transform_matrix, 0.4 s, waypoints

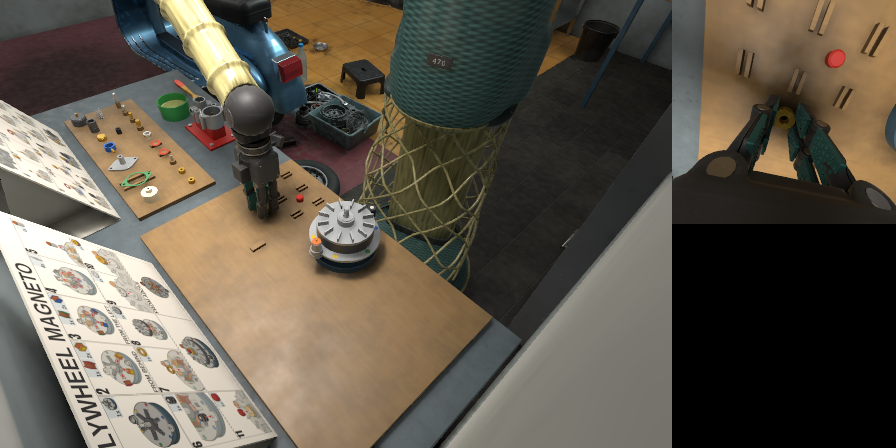R 634 -215 33, 0 0 -100, 30 95 0, 23. Base. Camera 1115 207 655, -60 -30 -74, -48 88 3
matrix: -0.954 0.300 0.004 0.634 0.300 0.954 0.001 -0.215 -0.004 0.002 -1.000 0.033; gripper: 0.023
base: 0.000 0.000 0.000

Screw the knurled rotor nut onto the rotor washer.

matrix: -0.981 0.192 0.001 0.638 0.192 0.981 0.002 -0.202 -0.001 0.002 -1.000 0.083; gripper: 0.001
base: 0.000 0.000 -0.001
